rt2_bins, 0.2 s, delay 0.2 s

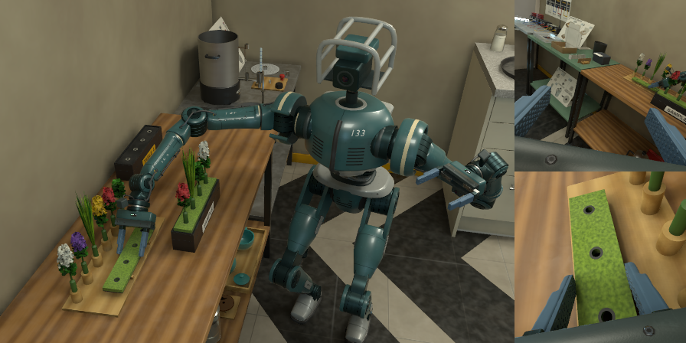R 671 -432 40, 69 24 -68, 33 -94 0, 57. L 298 339 285, 82 -56 -12, -56 -83 4, 110. Base. Camera 1485 428 1080, -73 -39 -56, -47 88 0

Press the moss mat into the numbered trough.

0 111 125 140 128 128 127 153 128 128 128 128 128 128 0 128 128 128
